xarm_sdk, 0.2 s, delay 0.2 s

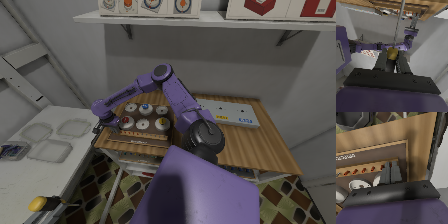R 539 -248 45, 0 0 -100, 94 35 0, 7. L 397 81 193, 0 -100 -6, 100 0 0, 29. Base. Head -62 49. Camera 86 -69 646, 30 -58 -76, -89 -46 0
right.set_servo_cartesian([539.2, -247.6, 44.9, -180.0, 0.1, 110.2])
right.set_gripper_position(60)
left.set_servo_cartesian([396.8, 80.6, 193.3, -176.4, 86.7, 93.9])
left.set_gripper_position(260)
base.move(0.0, 0.0, 0.0)
head.move(-62.5, 49.1)

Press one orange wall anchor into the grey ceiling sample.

right.set_servo_cartesian([513.0, -280.0, 106.8, -180.2, 0.1, 109.7])
right.set_gripper_position(0)
left.set_servo_cartesian([396.6, 80.6, 193.6, -176.7, 86.7, 93.6])
left.set_gripper_position(0)
